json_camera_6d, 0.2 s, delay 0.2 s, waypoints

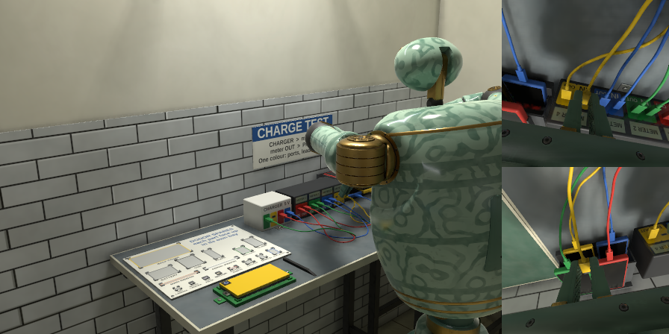R 476 12 1778, -26 77 59, -79 18 -58, 15. L 331 93 1710, -26 76 59, -79 18 -58, 11. Base. Camera 604, -3 -97 -26
{"right": {"position": [0.476, 0.012, 1.778], "rotation": [0.551, 0.617, -0.562, -0.793, 0.178, -0.583], "gripper": 0.015}, "left": {"position": [0.331, 0.093, 1.710], "rotation": [0.551, 0.623, -0.555, -0.792, 0.180, -0.584], "gripper": 0.011}, "base": [0.000, 0.000, 0.000]}

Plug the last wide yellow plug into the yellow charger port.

{"right": {"position": [0.477, 0.013, 1.778], "rotation": [0.554, 0.617, -0.559, -0.793, 0.187, -0.580], "gripper": 0.000}, "left": {"position": [0.331, 0.097, 1.714], "rotation": [0.552, 0.623, -0.555, -0.791, 0.180, -0.585], "gripper": 0.000}, "base": [0.000, 0.000, 0.000]}
